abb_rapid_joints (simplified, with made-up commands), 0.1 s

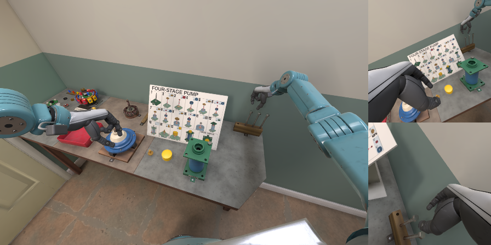R joints 59 41 -28 40 58 -58 -22, 615 -507 216, 0 0 -100, 100 4 0, 19, tips 15 23 124, 15 70 125, 6 44 74. L joints 68 59 -62 125 73 -62 45, 418 141 341, -14 -31 -94, -91 42 0, 15, tips 15 -26 125, 15 -68 126, 7 -44 74. Torso joints 427. Base. Camera 113 -16 685, 68 -14 -72, -20 -98 0
T_ROB_R: MoveAbsJ [59.3,41.1,-27.5,40.3,57.8,-58.0,-21.8], v10, fine, tool0;
T_ROB_R: g_MoveTo 18.9;
T_ROB_R: Set_thumb [14.9,23.1,124.3];
T_ROB_R: Set_index [15.5,70.1,125.3];
T_ROB_R: Set_middle [5.7,44.0,74.4];
T_ROB_L: MoveAbsJ [67.9,59.1,-62.1,125.0,73.3,-61.7,45.3], v10, fine, tool0;
T_ROB_L: g_MoveTo 15.4;
T_ROB_L: Set_thumb [15.2,-25.7,124.6];
T_ROB_L: Set_index [15.0,-68.2,125.5];
T_ROB_L: Set_middle [6.5,-43.9,74.4];
Set_torso [426.7];
Set_base [0.0,0.0,0.0];

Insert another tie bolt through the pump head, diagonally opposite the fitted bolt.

T_ROB_R: MoveAbsJ [57.9,40.2,-27.5,39.4,57.2,-55.7,-21.0], v150, fine, tool0;
T_ROB_R: g_MoveTo 18.5;
T_ROB_R: Set_thumb [14.8,22.6,123.9];
T_ROB_R: Set_index [15.3,70.3,125.2];
T_ROB_R: Set_middle [5.6,44.0,74.4];
T_ROB_L: g_MoveTo 15.3;
T_ROB_L: Set_thumb [15.3,-25.8,124.5];
T_ROB_L: Set_index [15.0,-68.4,125.3];
T_ROB_L: Set_middle [6.5,-44.1,74.0];
